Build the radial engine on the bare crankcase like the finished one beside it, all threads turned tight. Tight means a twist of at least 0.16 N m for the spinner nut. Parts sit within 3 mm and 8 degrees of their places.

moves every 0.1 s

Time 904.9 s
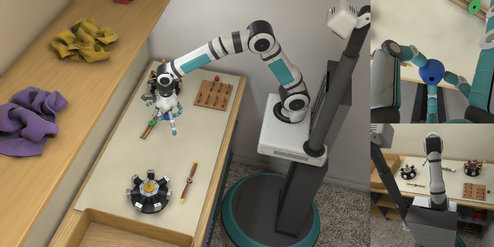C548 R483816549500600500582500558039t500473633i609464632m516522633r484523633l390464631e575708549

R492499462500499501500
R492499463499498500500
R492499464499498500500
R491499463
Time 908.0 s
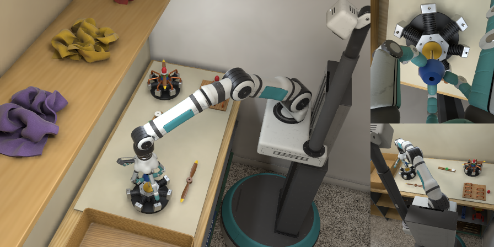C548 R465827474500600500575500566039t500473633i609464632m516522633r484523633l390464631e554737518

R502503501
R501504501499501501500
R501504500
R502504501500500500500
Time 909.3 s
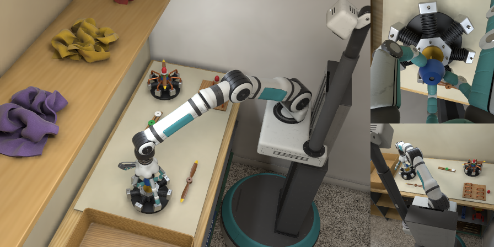C548 R465836474500600499575501566039t500473633i609464632m516522633r484523633l390464631e553740517

R501514501
R502513501
R502510501
R501506501
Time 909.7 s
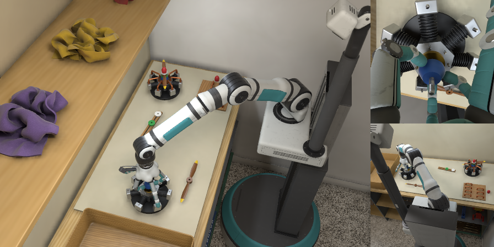C548 R465842474500600499575501566039t500473633i609464632m516522633r484523633l390464631e551742516

R501503501
R501501501
hold
hold
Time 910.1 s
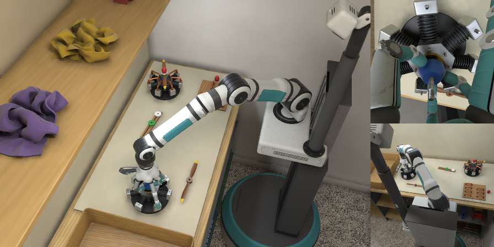C548 R465843474499600499575501566039t500473633i609464632m516522633r484523633l390464631e551743516

hold
Rt500502499i499500501m499498499r501498499l501500501
Rt500501500i500500501m500499500r500499500l501500500
Rt500499500m500501500r500501500l500500499
Rm500501500r500501500l499500499
Rt500496500i502500498m502503500r498503500
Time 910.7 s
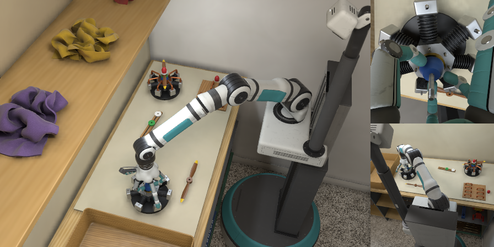C548 R465843474499600499575501566040t500472633i608465633m516523633r484523633l390465631e551743516

Rt500495501i503499497m503504501r497504501
Ri504499496l499499499
Rl498499499
Rr499500500
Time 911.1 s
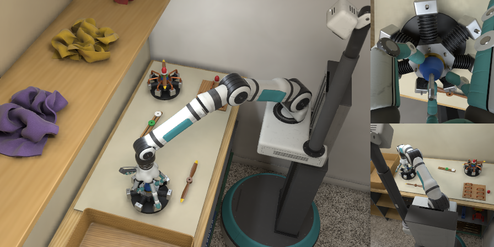C548 R465843474499600499575501566050t500467634i608465633m519526633r481527634l387463629e551743516

hold
hold
R502492500
R502484501
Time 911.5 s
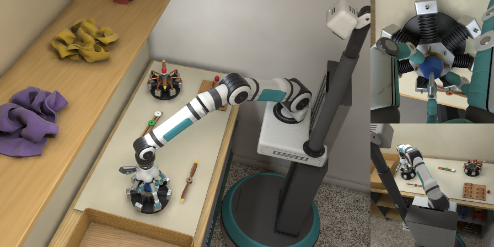C548 R465841474499600499575501566050t500467634i608465633m519527634r480526634l387463629e551742516

R501480501
R501481501
R501488501
hold
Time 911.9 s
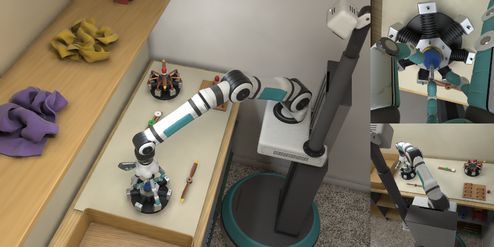C548 R465836474499600499575501566050t500467634i608465633m519527634r480526634l387463629e553739517

hold
Rr500501501
Rt500493506m504506506r496506506
Rt500479512m515520514r486520514
Rt500460514m524533514r476533514
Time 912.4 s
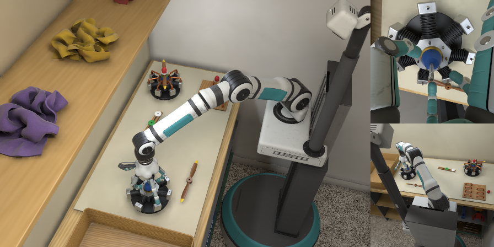C548 R465836474499600499575501566078t500454643i608465633m528538644r472538644l387463629e553739517

Rt500454507m528538507r473538507
Rm519526500r482526500
Rt500481497m511515497r489515497
hold
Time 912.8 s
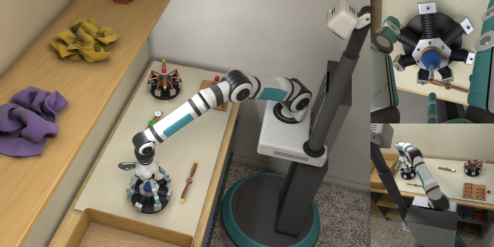C548 R465836474499600499575501566158t500412647i608465633m551571647r449571647l387463629e553739517

Rt500496499
hold
R502498500t500504500i505499496m499499500r500499500
R502492501t500512500m497496500r503497500
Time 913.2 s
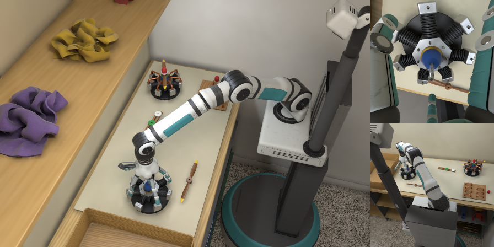C548 R465836474499600499575501566158t500411647i609465633m552572647r447572647l387463629e553739517

R501484502500499501500t500512500m495493500r505494500
R501473506500494501500t500510500i503499497m494492500r506492500
R501465510500486500500t500507500m494492500r506492500
R501469519501475500500t500505500m494492500r506492500
